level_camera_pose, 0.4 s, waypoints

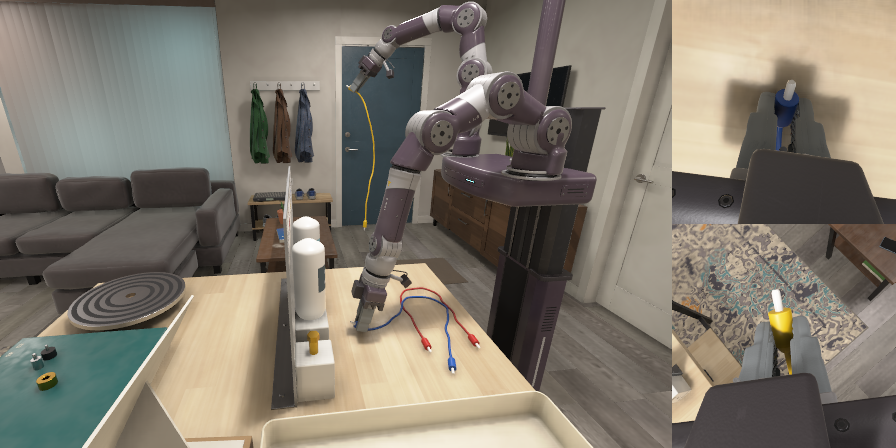R 77 -91 1420, -60 75 29, 43 0 90, 15. L 62 516 710, -24 97 -1, -11 -1 99, 15. Base. Camera 540, 0 33 95, 100 1 0
R519477605440575529543500590015 L516629427476597499489499599015 B500500500

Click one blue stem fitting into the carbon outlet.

R519477605440575529543500590000 L517630427477597499489499599038
